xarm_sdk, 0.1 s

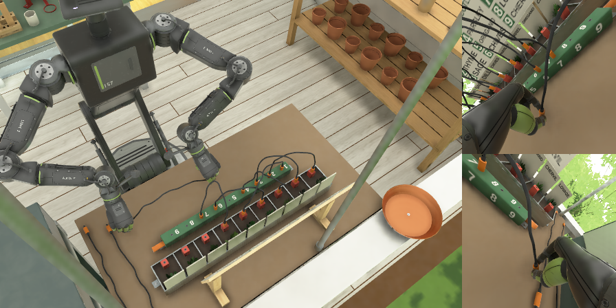R 495 -230 844, 1 -15 -99, 100 -1 1, 2, tips 15 35 125, 16 59 127, 7 45 63, -10 43 56, -22 42 51. L 490 123 844, 1 16 -99, -100 -2 -1, 2, tips 15 -35 123, 16 -60 125, 7 -45 62, -10 -43 56, -22 -41 51. Base. Camera 1132 -247 2206, -43 31 -85, 56 83 3
right.set_servo_cartesian([494.8, -230.3, 844.4, 179.5, 8.6, 89.3])
right.set_gripper_position(17)
right.move_thumb(14.7, 35.0, 124.7)
right.move_index(15.9, 58.6, 126.6)
right.move_middle(6.6, 45.2, 63.0)
right.move_ring(-10.4, 42.5, 56.1)
right.move_little(-21.9, 41.9, 51.0)
left.set_servo_cartesian([490.1, 122.7, 844.3, -179.5, 9.1, -89.0])
left.set_gripper_position(19)
left.move_thumb(14.7, -35.5, 123.3)
left.move_index(15.6, -60.0, 124.6)
left.move_middle(6.8, -45.4, 62.3)
left.move_ring(-10.1, -42.9, 55.7)
left.move_little(-21.7, -41.4, 50.8)
base.move(0.0, 0.0, 0.0)

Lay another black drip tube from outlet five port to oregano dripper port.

right.set_servo_cartesian([495.5, -205.9, 860.0, 178.5, 1.5, 86.5])
right.set_gripper_position(4)
right.move_thumb(16.7, 50.5, 119.7)
right.move_index(17.9, 42.6, 120.6)
right.move_middle(6.6, 45.2, 62.9)
right.move_ring(-10.2, 42.4, 56.1)
right.move_little(-21.2, 41.2, 50.8)
left.set_servo_cartesian([488.7, 125.6, 855.3, -176.8, 3.2, -81.9])
left.set_gripper_position(0)
left.move_thumb(15.7, -46.5, 120.3)
left.move_index(17.6, -49.0, 121.6)
left.move_middle(6.8, -45.4, 63.2)
left.move_ring(-10.5, -42.4, 55.9)
left.move_little(-21.4, -41.4, 50.9)
base.move(0.0, -0.1, 0.0)
